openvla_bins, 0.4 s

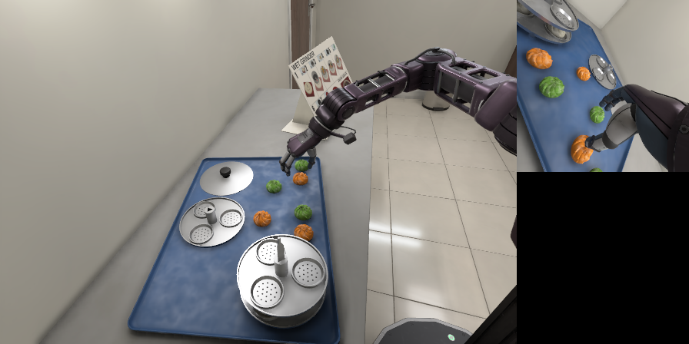R 113 -11 765, 1 70 71, -95 23 -22, 56, tips 12 5 105, 20 73 106, 5 74 105, -8 34 55, -18 32 50. Base. Camera 555, -9 -79 -61

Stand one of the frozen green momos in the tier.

144 102 188 149 97 116 176 128 128 128 128 128 128 128 128 128 128 128 128 128 128 128 128 128 128
